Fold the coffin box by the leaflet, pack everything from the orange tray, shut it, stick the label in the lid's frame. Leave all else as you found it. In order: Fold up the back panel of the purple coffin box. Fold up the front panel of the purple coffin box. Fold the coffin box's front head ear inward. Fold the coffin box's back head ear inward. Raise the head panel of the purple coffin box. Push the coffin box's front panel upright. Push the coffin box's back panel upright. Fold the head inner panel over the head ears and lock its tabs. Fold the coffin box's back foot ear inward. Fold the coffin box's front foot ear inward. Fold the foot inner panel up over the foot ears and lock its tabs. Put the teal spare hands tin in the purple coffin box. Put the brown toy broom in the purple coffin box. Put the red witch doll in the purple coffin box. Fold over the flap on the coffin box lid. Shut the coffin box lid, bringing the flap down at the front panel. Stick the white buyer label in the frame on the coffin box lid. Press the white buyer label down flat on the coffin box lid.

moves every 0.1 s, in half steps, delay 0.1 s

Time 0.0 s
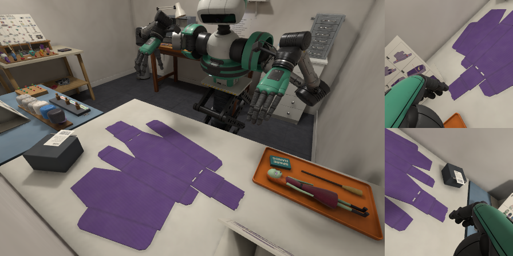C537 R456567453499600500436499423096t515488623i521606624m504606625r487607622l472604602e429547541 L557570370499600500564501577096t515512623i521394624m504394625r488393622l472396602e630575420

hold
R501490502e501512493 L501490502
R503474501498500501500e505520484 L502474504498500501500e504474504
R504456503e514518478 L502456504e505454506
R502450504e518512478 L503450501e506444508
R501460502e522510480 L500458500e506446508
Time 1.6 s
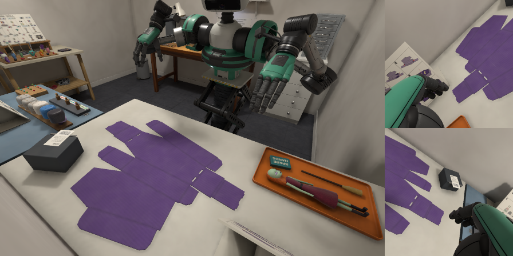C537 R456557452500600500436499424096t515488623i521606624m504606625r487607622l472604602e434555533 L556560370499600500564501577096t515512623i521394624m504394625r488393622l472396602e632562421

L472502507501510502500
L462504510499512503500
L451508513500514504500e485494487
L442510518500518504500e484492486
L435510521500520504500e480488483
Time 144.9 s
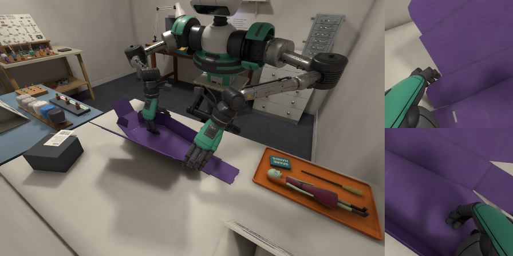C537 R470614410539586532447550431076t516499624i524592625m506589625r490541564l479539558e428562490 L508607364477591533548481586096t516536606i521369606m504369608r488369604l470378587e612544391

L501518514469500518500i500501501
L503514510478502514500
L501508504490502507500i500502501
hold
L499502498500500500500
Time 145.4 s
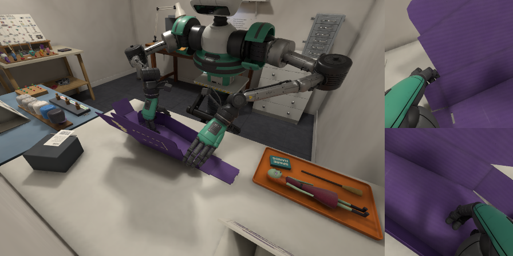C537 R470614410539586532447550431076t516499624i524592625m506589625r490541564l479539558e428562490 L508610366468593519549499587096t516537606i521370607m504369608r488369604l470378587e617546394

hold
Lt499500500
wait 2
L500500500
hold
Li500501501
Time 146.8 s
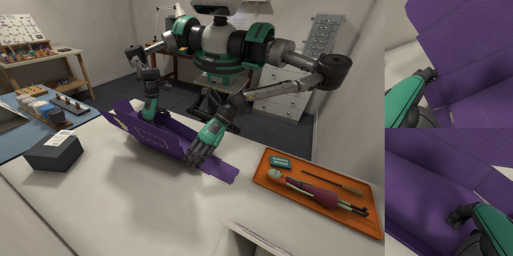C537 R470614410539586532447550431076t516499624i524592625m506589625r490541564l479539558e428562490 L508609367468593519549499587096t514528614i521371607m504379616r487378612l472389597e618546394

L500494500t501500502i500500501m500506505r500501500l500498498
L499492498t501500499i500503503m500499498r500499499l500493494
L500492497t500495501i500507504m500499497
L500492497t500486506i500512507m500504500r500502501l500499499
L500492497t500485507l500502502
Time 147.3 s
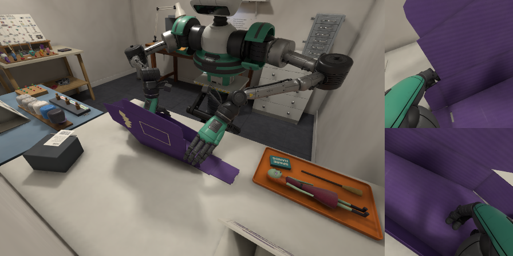C537 R470614410539586532447550431076t516499624i524592625m506589625r490541564l479539558e428562490 L509608367468593519549499587096t515521617i520377611m504382617r487379613l472383593e618546394

L500492497t500488505i500508505m500506503l500503503
L500494497t500491502i500506503m500504502r500502501l500503503
Li500504503m500504502
Lt501494501i500504502m500504502l500503502
L499500498t501494501i500504502m500504502l500503502
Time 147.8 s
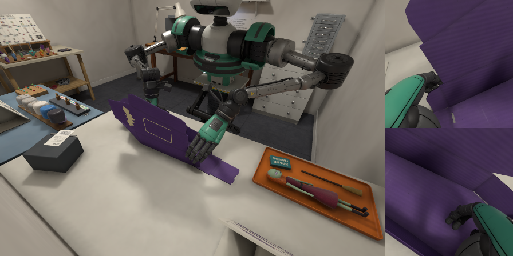C537 R470614410539586532447550431076t516499624i524591625m506589625r490541564l479539558e428562490 L509606367468593519549499587096t515509622i520386617m504389621r487382614l472389597e619545395

Lt501492502i500504502m500505502l500503502
Lt501492502i500503502l500502502
Lt501491502i500504503m500504502l500503502
Lt501491502i500504503l500503502
Ri500502500m500505500 Lt501490502i500504503m500504502l500503502
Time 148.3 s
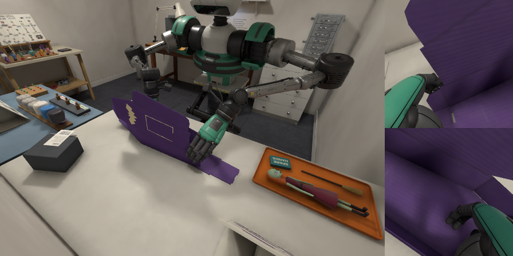C537 R470614410539586532447550431075t516500624i524592625m506589625r490541564l479539558e428562490 L509606367468593519549499587096t515507623i520392621m504394623r487382614l472393600e619545395

Lt501490502i500504502l500502502
Lt501489502i500504502m500504502l500503502
Rt499499500i499503500m500505500r500500502l500500501 Lt501492502m500504501l500504502
Rm500506500 Lt501497501i501500501m500502501r500499500
Lt501501500i501498499m499500500
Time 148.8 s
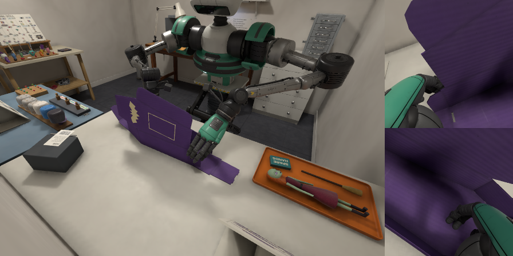C537 R470614410539586532447550431077t515500624i524593625m506591625r491541566l479539559e428562490 L509606367468593519549499587094t515505624i520395623m504397625r487382614l472400605e619545395

R506522511t500504500i500496500m500498500 Lt501503499i501496498m500499500
R506504511t500510500i500490500m500492500 Lt501503500i500497499
R505480514t500513500i500487500m500490500 Lt500503500i500497500l500498499
R505442516502494499500i499494500m500495500r500500499e491472504 Lt500502500
R498418521494490505500t501523498i499489500m500489499r500500497l500500498
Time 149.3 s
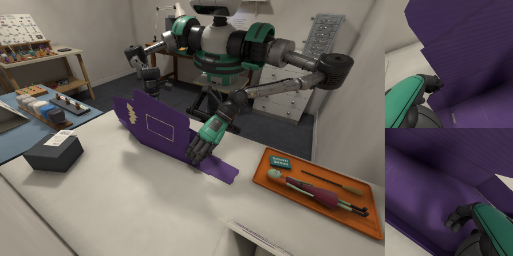C537 R471609412540585535449552432056t515511624i524582625m506582625r490541566l479539559e428560491 L509606367468593519549499587096t515512623i521390622m504395625r487381614l473400605e619545395

R489432528486482508500t500501500i500498500m500498500r500499500l500500501 Lm500501500
R481460532480476510500t500506500i500495500m500496500l500500501
R474480532478472511500t500492501i501503500m500503501l500500501
R474486532477472512500
R474488532477472512500t500495500i500503500 Lt500500501
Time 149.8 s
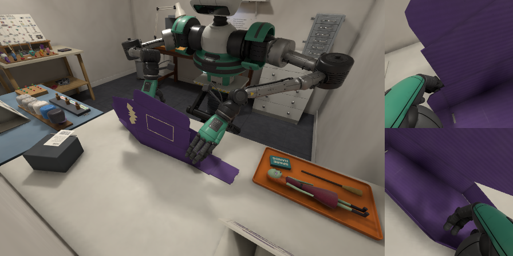C537 R465599420525593527460535415049t515516624i524579625m506579625r491540566l479539560e422555502 L509606367468593519549499587096t515513622i521390622m504396625r487381614l473400605e619545395

R474488532477472512500
R474488532477472512500
R474488532476472511500
R472488533476474511500
R469488533476474511500 Lt500499500
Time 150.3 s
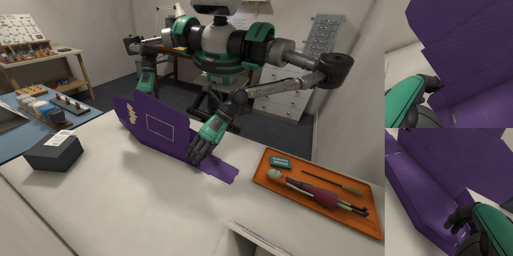C537 R458596427510599511480512403052t515513624i524580625m506580625r491540566l479539560e419553521 L509606367468593519549499587096t515514622i521390622m504396625r487381614l473400605e619545395

R468490534476472511500
R466494535476470508500
R462496536478468504500
R459498535478468501500
R453502535480468500500
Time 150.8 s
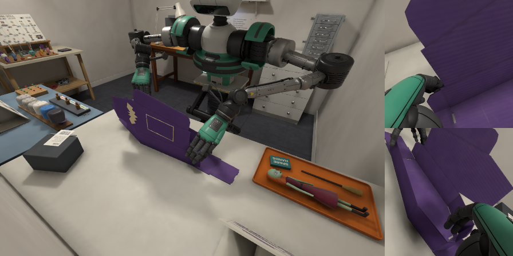C537 R449594435504600492506492400052t515513624i524580625m506580625r491540566l479539560e421549544 L509606367468593519549499587096t515513622i521390622m504396625r487381614l473400605e619545395

R449504535482466499500
R446506538482466496500
R445508536481466494500
R443508535482466493500
R445508533484466495500
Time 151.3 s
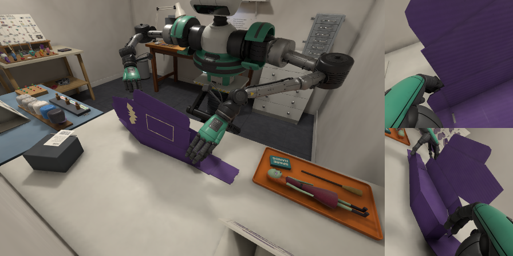C537 R436596443512597479533476409052t515513624i524580625m506580625r491540566l479539560e426544557 L509606367468593519549499587096t515513622i521390622m504396625r487381614l473400605e619545395

R444508532484464495500
R443512527484464495500
R439514518484464492500
R434518509484464492500
R426522498486464491500e473538430
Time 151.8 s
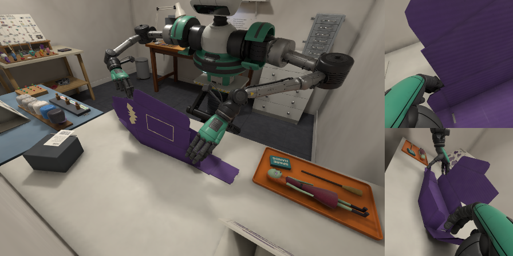C537 R420599449527592471559460430052t515513624i524580625m506580625r491540566l479539560e425547553 L509606367468593519549499587096t515514622i521390622m504396625r487381614l473400605e619545395

R422528488487464490500
R420528482490466490500
R424532479491468492500
R446522485494478495500
R477510492
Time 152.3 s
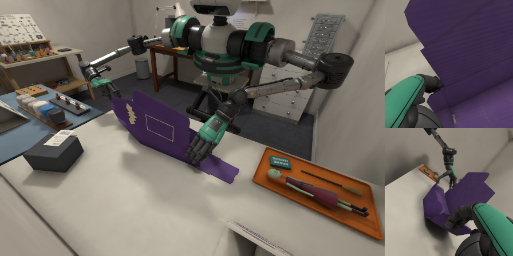C537 R404605445541586471570450449052t515513624i524580625m506580625r491540566l479539560e420558528 L509607367468593519549499587096t515514622i521390622m504396625r487381614l473400605e619545395

hold
R501498502501500502500
hold
hold
hold
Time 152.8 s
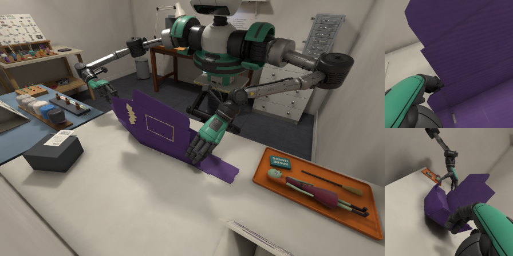C537 R404605445541587472571450450052t515513624i524580625m506580625r491540566l479539560e420558526 L509607367468593519549499587096t515514622i521390622m504396625r487381614l473400605e619545395

hold
R500498503
R501496504
hold
hold
hold
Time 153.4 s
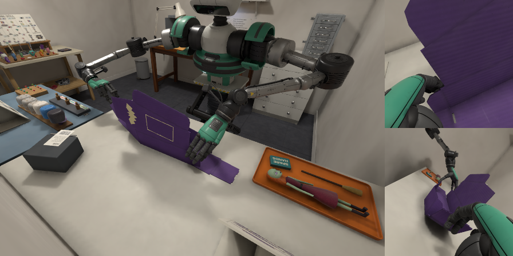C537 R404604446541587472571450450052t515513624i524580625m506580625r491540566l479539560e420558527 L509607367468593519549499587096t515514622i521390622m504396625r487381614l473400605e619545395

R521512482496498495500
R543526463492498489500e510536483
R557532450491498484500e515552476
R557524453490498483500e519554478
R557510455488498484500e518550484
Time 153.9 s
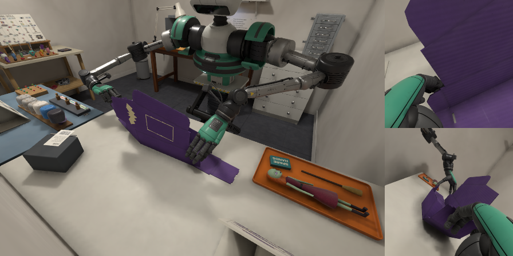C537 R414609437549581468566441454052t515513624i524580625m506580625r491540566l479539560e422566523 L509607367468593519549499587096t515514622i521390622m504396625r487381614l473400605e619545395

R556500461487500482500e520548490
R555492464487500482500e522548493
R554490465487500482500e524546492 Lt500499501
R549490466489500486500
R546488468494500489500m501501500
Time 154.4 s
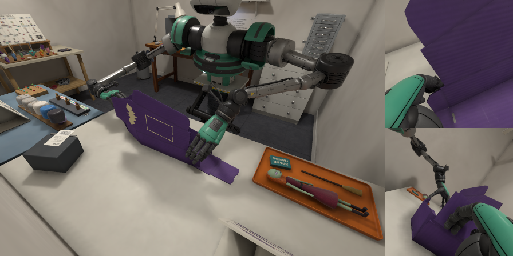C537 R429607427561568460556427461052t515513624i523580625m506580625r491540566l479539560e427578521 L509606367468593519549499587096t515516622i521390622m504395625r487381614l473400605e619545395

R543486471
R544484472500500500500
R543480473502500506500
R541480472504500509500m499501500
R543492471506500508500
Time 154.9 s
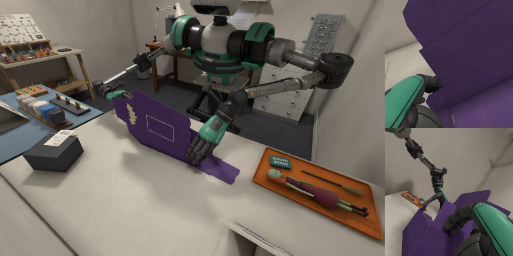C537 R439603420559571461558429460051t515513624i524580625m506578624r491540566l479539560e428578521 L509606367468593519549499587096t514515622i520389622m504395625r487381614l473400605e619545395

R543506471506500508500m499503501
R528510481m500503501
Rm500502501
hold
Rm501501501
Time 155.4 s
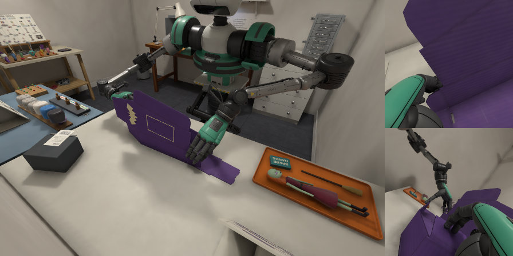C537 R443604417557573462560432459053t515513624i524580625m506583626r491540566l479539560e428579519 L509606367468593519549499587096t514515622i520389622m504395625r487381614l473400605e619545395

Rm501500501
Lt500499500
Rm500498500 L500500503t500501500i499500500m499500500l500499500
L501500504i500499499m500499500r500499499
Lt500502499i500498499m500498500r500498498l500499499
Rm500497500 L502500503t500502499i501497499m501497500r500497498l500498499
Lt500503498i501497498m500497499r500496497
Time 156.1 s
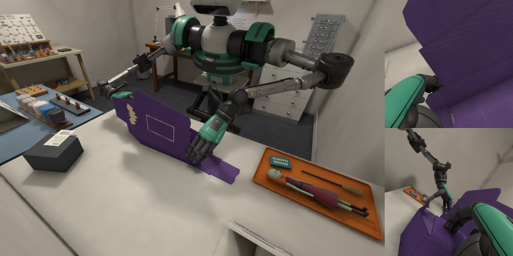C537 R443604417557573462560432459053t515513624i524580625m506582626r491540566l479539560e428579519 L509607367468593519549499587096t514517621i520387621m504393625r487380613l473399604e619545395

Lt500506496i501495496m500492495r500495496l500492495
Rm500496499 Lt501503497i501496496m500493496r500497498l500491494
Li502496496m500495497r500500501
Rm500496499 Lt501500500i501500500r500503503l500496497
Rm500496499 Li500502502r500504503l499498498
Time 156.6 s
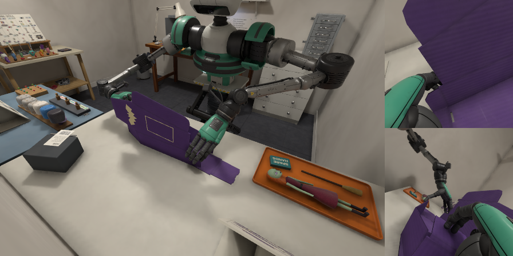C537 R443604417557573462560432459053t515513624i524580625m507581625r491540566l479539560e428579519 L509607367468593519549499587096t515521618i521382616m504385620r487377612l473389598e619545395

L500498500r500505503
Lt500499500i500501500r500507505
Rm499496499 L500498500t500491503i500503501m500503501
Lt500483505i500506502m500505501
L500498500t500480505i500508503m500506501r500505503l500503503
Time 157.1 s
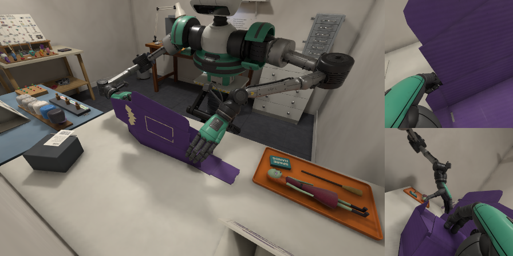C537 R443604417557573462560432459053t515513624i524580625m506580625r491540566l479539560e428579519 L509606367468593519549499587096t515515620i521385618m504388621r487385617l472388597e619545395

Lm500504501
Rt500501500m500497500 Li500506502
Li500505502m500502501r500502501
Lt499499501l500502501
Lt499503500i500501501m500500501r500502501
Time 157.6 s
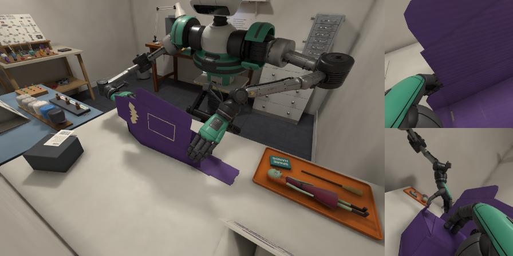C537 R443604417557573462560432459052t515513624i524580625m506580625r491540566l479539560e428579519 L509606367468593519549499587095t516502623i520392621m504392622r488389620l472392600e619545395

Lt499506499i500497499r500502501l500502501
Lt500503499i500498499r500501500l500500501
Rm501497500 Lt501498500i500501500m500501499r500499499l500499500
Rt500501501 Lt501497500i500501500m500500499r500497499l500498499
Lt501498500i500500499m500498498r500497498l500497498
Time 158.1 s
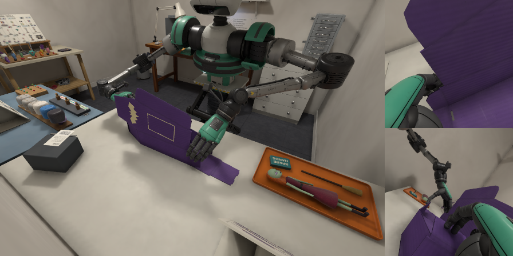C537 R443604417557573462560432459052t515513625i524580625m507580625r491540566l479539560e428579519 L509606367468593519549499587096t515506623i521391620m504392622r488389619l471392600e619545395

Rm500498500 Lt500500499i500498498m500497498r500496498l500497497
Lt500502500i500497498m500497498r500496498l500497497
Lt499502500
Ll500496497
Rt500501499m500498500
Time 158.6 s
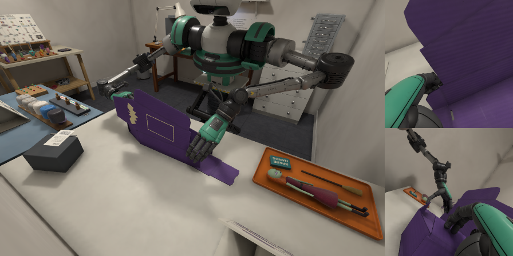C537 R443604417557573462560432459052t515513625i524580625m507580625r491540566l479539560e428579519 L509606367468593519549499587096t514508622i521388618m504388620r487385617l472390598e619545395

Lt501500500
Ll500499499
hold
Rm499499500
hold
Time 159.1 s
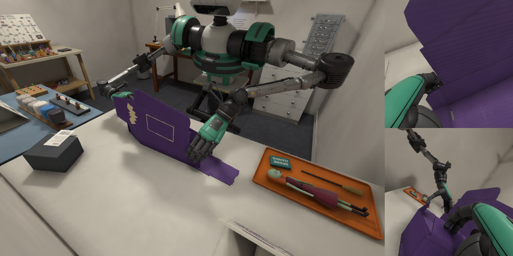C537 R443604417557573462560432459052t515514624i524580625m506580625r491540566l479539560e428579519 L509606367468593519549499587096t515508622i521388618m504388620r487385617l472391599e619545395

Ll499498498
hold
Rm500499500
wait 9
Rt499500500m500500499
hold
hold
hold
Rt500500501
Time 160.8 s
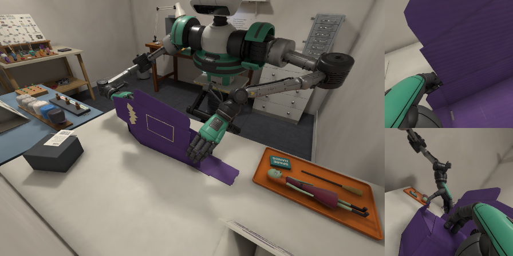C537 R443604417557573462560432459053t514513625i524580625m506581624r491540566l479539560e428579519 L509606367468593519549499587096t515508622i521388618m504388620r487385617l472390599e619545395

Rm500499501
Rt501500500
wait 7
Rm500498500
hold
hold
hold
hold
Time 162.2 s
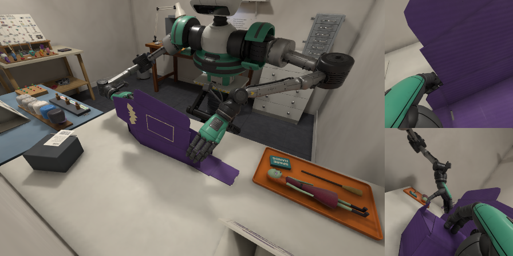C537 R443604417557573462560432459052t515513624i524580625m506580625r491540566l479539560e428579519 L509606367468593519549499587096t515508622i521388618m504388620r487385617l472389598e619545395

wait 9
R495498504 Lt500502499i500496497m500495497r500496497l500496497
R488496507499500498500 Lt500512496i500492496m500493497r500494495l500496496
R483494510498502497500 Lt502515494i500491495m500493497l500495496
R482494509499502496500 Lt499514494i500493496m500495498l500496496
R483496510499500496500m500498500e497494502 Lt500509496i500496498
R483500510498500497500e497494500 Lt498505497l499497497
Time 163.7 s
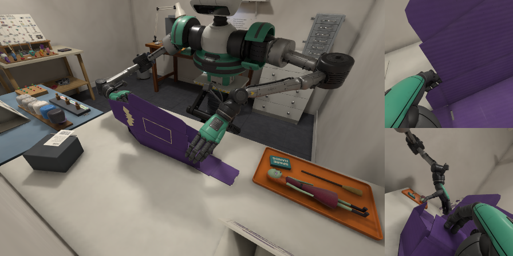C537 R440603419558571461558430459052t515513624i524580625m506581626r491540566l479539560e428579520 L509606367468593519549499587096t515523616i521378612m504380616r487379612l472385594e619545395

R483506510496500495500e500500503 Lt500502498i501498500m500499500
R484508509496500495500 Lt500501499
R492508506m500498499
R497502502m500497499
hold
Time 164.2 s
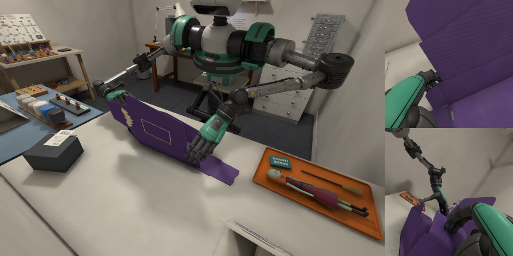C537 R437603421561568459556427461053t515513624i524580625m507581625r491540566l479539560e428579520 L509606367468593519549499587096t515527614i521375612m504379616r487379612l472385594e619545395

hold
Rm500497500
Lt500496503i500507505m500504503r500503503l500501500
Rm500496500
Lt500497502i500507505r500503502
Lt500494502i500504501m500501499r500504502l499500500
